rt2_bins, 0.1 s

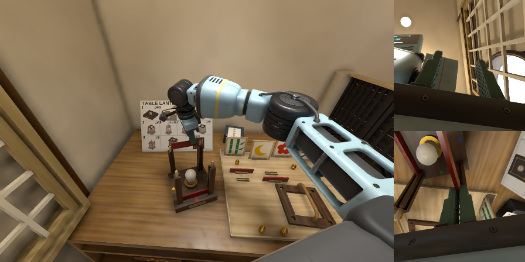R 562 -151 1079, 0 -16 -99, 100 2 0, 4. L 118 266 1051, 48 5 88, 4 100 -7, 52. Base. Camera 104 -26 1455, 78 -25 -57, -30 -95 0

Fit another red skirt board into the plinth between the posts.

0 128 128 126 128 128 128 255 128 128 128 128 128 128 135 128 128 128
